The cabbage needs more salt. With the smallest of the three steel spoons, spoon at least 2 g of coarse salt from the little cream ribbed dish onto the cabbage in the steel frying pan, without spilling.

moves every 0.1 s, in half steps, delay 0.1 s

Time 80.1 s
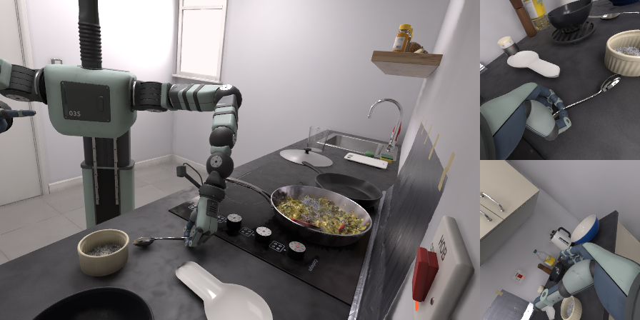C519 R390536370596484476479519404081t513490603i518589604m503590605r489590602e298504401 L480598374450586499462479590000t515469590i516457592m506462553r491464547e494520461

Lt500501500i500499500
hold
L498498502t501503499i500497499
Lt500505500i499493499m500501502r500501502
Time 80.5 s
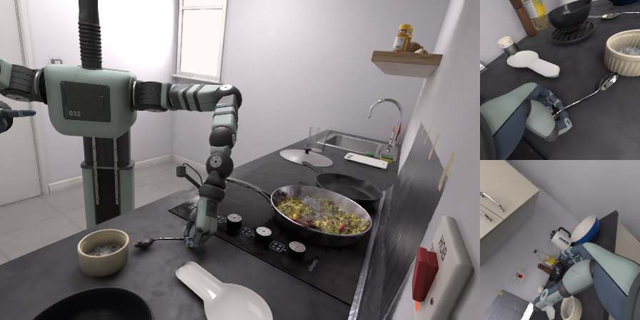C519 R390536370596483476479519404081t513490603i518589604m503590605r489590602e298504401 L479598374450586499462479590000t515470590i516456592m506462553r491464547e494520461

Lt500505500i499491500m500501506r500502505
Li499491500m500502506r500502506
Lt499500500m500501506r500501505
Lt500502500i499492500m500500504r500500504
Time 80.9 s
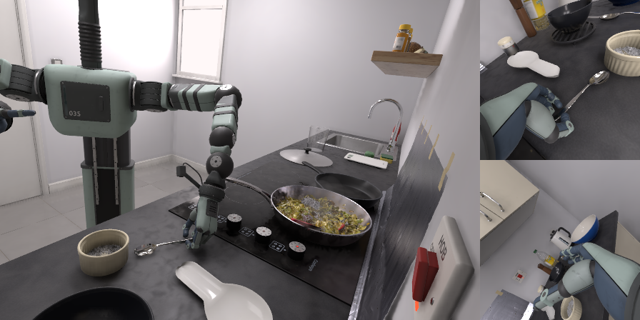C519 R390536370596483476479519404081t513490603i518589604m503590605r489590602e298504401 L479597374450587498462479590006t515475590i515448590m506464559r491466553e494520462

Li499493501
Lt500502500i499492501m500499502
L498498502t499503500i498491501
L498496502t499503500
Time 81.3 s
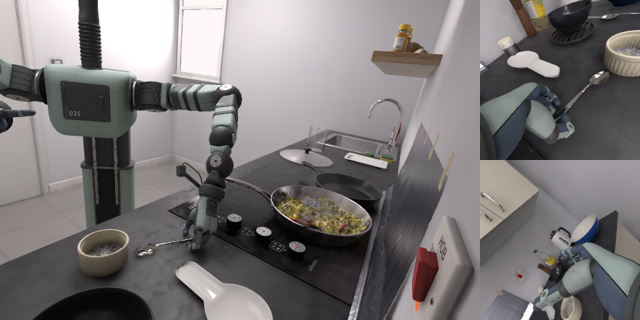C519 R390536370596483476479519404081t513490603i518589604m503590605r489590602e298504401 L479597374450587498462480590012t515477590i514441590m506463562r491466555e494520462

L498494500t499504500i498492501
L498488500t499504500i498494501
L500474502498500502500t500505500i499494501
L503458506497500505500t500505500i500499500
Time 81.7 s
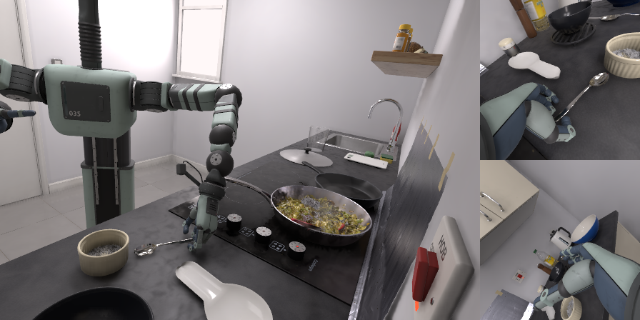C519 R390536370596484476479519404081t513490603i518589604m503590605r489590602e298504401 L480595374449586498462479590021t514481590i513433592m506463562r491466555e494519462

L512440510494498513500t499507500i500499500
L519428517489498520500t499505500i500501500
L528420522486498526500t499506501i500498500
L534414523482496531500t500508504i500494504
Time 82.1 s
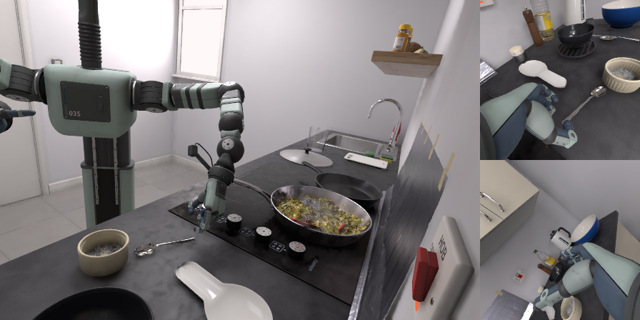C519 R390536370596483476480519404081t513490603i518589604m503590605r489590602e298504401 L483580377438578491463481591028t513488591i513432591m506463562r491466555e496518471

L534416521483496533500t500507505i500494505
L529422520484498529500
L520444515489498520500
L510466511494498513500
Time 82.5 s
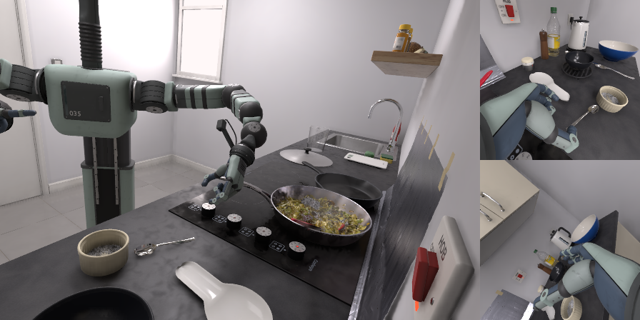C519 R390536370596484476479519404081t513490603i518589604m503590605r489590602e298504401 L490564380424563482465484592038t513495595i513426596m506463562r491466555e498519480

L501484506497500507500
L498494502
hold
hold
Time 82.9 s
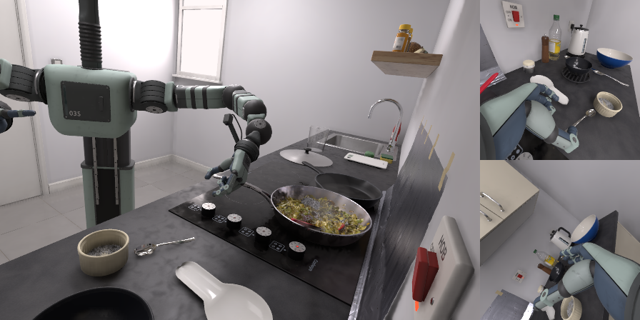C519 R390536370596484476479519404081t513490603i518589604m503590605r489590602e298504401 L490562381423560481465484592038t513495596i513426596m506463562r491466555e498519481

hold
hold
hold
hold
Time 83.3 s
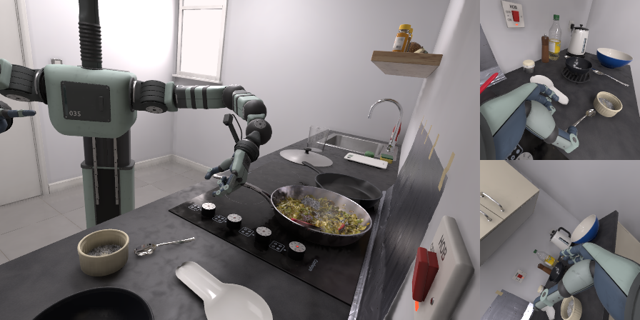C519 R390536370596484476479519404081t513490603i518589604m503590605r489590602e298504401 L490562381423560481465484592038t513495596i513426596m506463562r491466555e498519481

hold
hold
hold
hold
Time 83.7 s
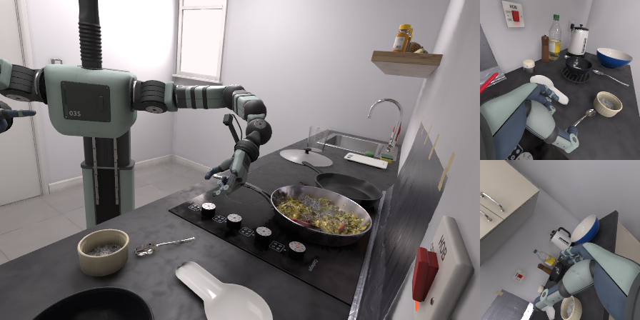C519 R390536370596484476479519404081t513490603i518589604m503590605r489590602e298504401 L490562381423561481465484592038t513495596i513426596m506463562r491466555e498519481

done
